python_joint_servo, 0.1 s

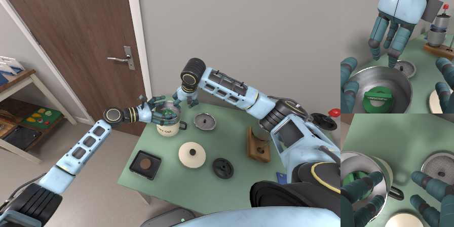R joints 55 47 -53 104 55 -95 147, 536 -237 179, 29 -6 -95, -22 -97 -1, 36, tips 18 -26 131, 19 26 131, -19 26 131, -19 -26 131. L joints 43 14 -55 79 105 -42 24, 510 -142 198, 9 -97 -22, -100 -9 0, 101, tips 19 58 132, 19 -60 131, -19 -63 131, -19 63 131. Torso joints 719. Base. Head -19 49. Camera 128 -26 635, 62 -21 -76, -32 -95 0
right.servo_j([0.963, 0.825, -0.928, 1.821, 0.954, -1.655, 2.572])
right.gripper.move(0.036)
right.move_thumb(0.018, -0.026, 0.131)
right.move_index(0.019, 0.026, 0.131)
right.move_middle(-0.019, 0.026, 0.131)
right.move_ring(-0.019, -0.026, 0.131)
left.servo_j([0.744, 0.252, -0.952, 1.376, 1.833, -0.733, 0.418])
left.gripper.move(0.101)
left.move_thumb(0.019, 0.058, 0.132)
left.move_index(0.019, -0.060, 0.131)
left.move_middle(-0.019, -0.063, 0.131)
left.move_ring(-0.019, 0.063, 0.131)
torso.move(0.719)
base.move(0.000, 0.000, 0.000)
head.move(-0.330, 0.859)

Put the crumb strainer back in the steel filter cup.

right.servo_j([0.718, 1.174, -0.889, 2.039, 0.818, -1.250, 2.519])
left.servo_j([0.897, 0.302, -1.184, 1.614, 1.514, -0.719, 0.918])
left.gripper.move(0.081)
left.move_thumb(0.019, 0.047, 0.131)
left.move_index(0.019, -0.048, 0.131)
left.move_middle(-0.019, -0.051, 0.131)
left.move_ring(-0.019, 0.050, 0.131)
